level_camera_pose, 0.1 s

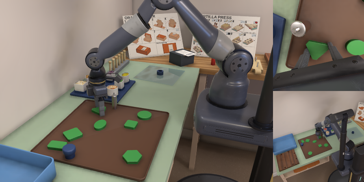R -154 519 895, 1 100 0, 38 0 -92, 54. Base. Camera 537, 0 44 90, 100 0 0
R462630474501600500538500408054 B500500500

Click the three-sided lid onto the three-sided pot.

R461628474501600500538500408041
